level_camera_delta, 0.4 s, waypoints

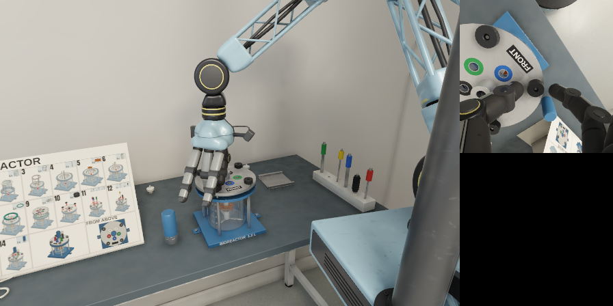R -50 348 671, -2 100 -4, -35 -5 -94, 36, tips 0 -30 175, 30 124 158, 0 29 178, -30 125 157. Base. Camera 535, -1 37 93, 100 4 0

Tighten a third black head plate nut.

R500502500499501500493t500504501i500502499m500494500r500500500 B500500500
